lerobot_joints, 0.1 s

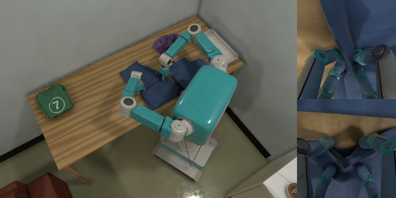R joints 80 53 -82 117 82 -78 -34, 393 -168 804, 1 0 -100, -43 90 0, 51, tips 0 -32 123, 32 0 123, 0 32 123, -32 0 123. L joints 94 30 -93 84 -81 68 7, 473 45 803, -3 -6 -100, 44 -90 4, 5, tips 0 12 118, 5 0 118, 0 -7 119, -11 0 119. Torso joints 361. Base. Camera -72 753 2351, 26 -39 -88, -84 -55 0
{"right_j1.pos": 79.7, "right_j2.pos": 52.7, "right_j3.pos": -81.9, "right_j4.pos": 117.3, "right_j5.pos": 82.4, "right_j6.pos": -78.0, "right_j7.pos": -34.3, "right_grip.pos": 40, "right_thumb_x.pos": 0.0, "right_thumb_y.pos": -31.9, "right_thumb_z.pos": 122.8, "right_index_x.pos": 32.0, "right_index_y.pos": 0.0, "right_index_z.pos": 123.3, "right_middle_x.pos": 0.0, "right_middle_y.pos": 32.1, "right_middle_z.pos": 123.1, "right_ring_x.pos": -31.7, "right_ring_y.pos": 0.0, "right_ring_z.pos": 122.6, "left_j1.pos": 93.8, "left_j2.pos": 29.8, "left_j3.pos": -92.9, "left_j4.pos": 84.4, "left_j5.pos": -80.9, "left_j6.pos": 68.1, "left_j7.pos": 6.7, "left_grip.pos": 4, "left_thumb_x.pos": 0.0, "left_thumb_y.pos": 11.7, "left_thumb_z.pos": 118.1, "left_index_x.pos": 5.2, "left_index_y.pos": 0.0, "left_index_z.pos": 118.2, "left_middle_x.pos": 0.0, "left_middle_y.pos": -6.6, "left_middle_z.pos": 118.9, "left_ring_x.pos": -11.3, "left_ring_y.pos": 0.0, "left_ring_z.pos": 119.5, "t1.pos": 360.6, "forward.pos": 0.0, "left.pos": 0.0, "turn_left.pos": 0.0}

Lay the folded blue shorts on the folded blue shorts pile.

{"right_j1.pos": 80.9, "right_j2.pos": 53.2, "right_j3.pos": -81.1, "right_j4.pos": 117.8, "right_j5.pos": 84.0, "right_j6.pos": -78.8, "right_j7.pos": -36.2, "right_grip.pos": 40, "right_thumb_x.pos": 0.0, "right_thumb_y.pos": -32.4, "right_thumb_z.pos": 122.9, "right_index_x.pos": 31.7, "right_index_y.pos": 0.0, "right_index_z.pos": 123.2, "right_middle_x.pos": 0.0, "right_middle_y.pos": 31.8, "right_middle_z.pos": 122.7, "right_ring_x.pos": -32.4, "right_ring_y.pos": 0.0, "right_ring_z.pos": 122.5, "left_j1.pos": 93.8, "left_j2.pos": 29.9, "left_j3.pos": -92.9, "left_j4.pos": 84.4, "left_j5.pos": -80.9, "left_j6.pos": 68.1, "left_j7.pos": 6.7, "left_grip.pos": 0, "left_thumb_x.pos": 0.0, "left_thumb_y.pos": -10.7, "left_thumb_z.pos": 101.3, "left_index_x.pos": -26.1, "left_index_y.pos": 0.0, "left_index_z.pos": 85.3, "left_middle_x.pos": 0.0, "left_middle_y.pos": 26.7, "left_middle_z.pos": 84.4, "left_ring_x.pos": 24.7, "left_ring_y.pos": 0.0, "left_ring_z.pos": 85.6, "t1.pos": 360.6, "forward.pos": 0.0, "left.pos": 0.0, "turn_left.pos": 0.0}
